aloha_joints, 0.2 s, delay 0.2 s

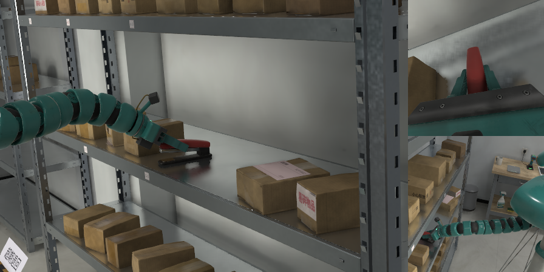R joints -99 25 15 4 -34 -16 51, 445 588 43, 69 47 -55, 57 -82 0, 35. Torso joints 583. Camera 935 -1114 469, -24 95 -22, 97 22 -8
[-1.727, 0.443, 0.255, 0.064, -0.592, -0.288, 0.888, 0.32, 0.583]

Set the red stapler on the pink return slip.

[-2.005, 0.486, 0.495, 0.030, -0.393, -0.242, 0.583, 0.23, 0.583]
